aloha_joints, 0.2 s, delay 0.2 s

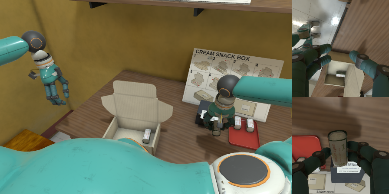R joints 81 82 -80 117 78 -68 -22, 452 -313 116, 23 -4 -97, 19 98 0, 27, tips 0 -25 145, 12 19 147, -12 20 146. L joints 83 81 -62 102 106 -89 -139, 447 301 231, -1 -14 -99, 100 0 -1, 32, tips 0 25 145, 12 -24 146, -12 -24 146. Torso joints 479. Base. Camera -119 -118 676, 80 12 -59, 12 -99 -4
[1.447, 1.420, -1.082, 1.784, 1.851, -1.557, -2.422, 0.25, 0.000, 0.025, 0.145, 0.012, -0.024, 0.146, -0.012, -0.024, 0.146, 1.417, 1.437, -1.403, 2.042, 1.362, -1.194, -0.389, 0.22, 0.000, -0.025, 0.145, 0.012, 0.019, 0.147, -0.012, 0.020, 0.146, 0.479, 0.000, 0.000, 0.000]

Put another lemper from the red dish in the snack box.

[1.451, 1.424, -1.079, 1.787, 1.852, -1.558, -2.421, 0.26, 0.000, 0.025, 0.145, 0.012, -0.024, 0.146, -0.012, -0.024, 0.146, 1.503, 1.216, -1.413, 2.126, 1.303, -1.310, -0.099, 0.09, 0.000, -0.019, 0.143, 0.012, 0.014, 0.145, -0.012, 0.016, 0.145, 0.478, 0.000, 0.000, 0.000]
